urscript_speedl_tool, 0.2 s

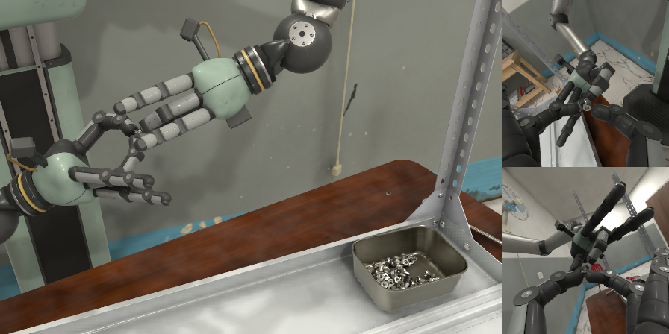R -148 328 591, 88 -43 22, 38 32 -87, 3, tips 0 -12 129, 23 96 135, 0 8 130, -23 96 135. L -140 323 591, -88 42 -22, 1 48 88, 14, tips 0 17 129, 23 -102 129, 0 -15 131, -23 -103 129. Camera 1313, 0 54 84, 100 0 0

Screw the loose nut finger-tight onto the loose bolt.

speedl(in_tool([0.000, 0.000, 0.000, 0.00, 0.00, 0.00]), a=5) # right
rq_move(255) # right
set_thumb([0.000, 0.000, 0.000]) # right
set_index([0.000, 0.000, 0.000]) # right
set_middle([0.000, 0.000, 0.000]) # right
set_ring([0.000, 0.000, 0.000]) # right
speedl(in_tool([0.000, 0.000, 0.000, 0.00, 0.00, 0.00]), a=5) # left
rq_move(246) # left
set_thumb([0.000, -0.020, 0.000]) # left
set_index([0.000, 0.000, 0.000]) # left
set_middle([0.000, 0.024, 0.001]) # left
set_ring([0.000, 0.000, 0.000]) # left
